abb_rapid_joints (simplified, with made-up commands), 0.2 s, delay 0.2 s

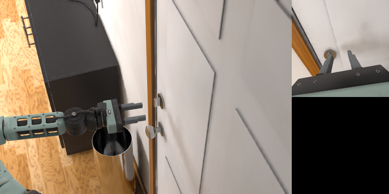R joints -73 95 -83 127 13 -3 -94, 737 -191 1133, 63 -77 -4, -77 -63 -1, 45. Torso joints 777. Camera -153 -697 2373, 58 32 -75, 46 -89 -2
MoveAbsJ [-73.3,94.8,-83.5,126.9,12.7,-3.4,-94.4], v10, fine, tool0;
g_MoveTo 45.0;
Set_torso [776.6];

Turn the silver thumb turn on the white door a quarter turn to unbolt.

MoveAbsJ [-72.4,101.8,-82.2,121.5,15.2,-4.4,-91.4], v150, fine, tool0;
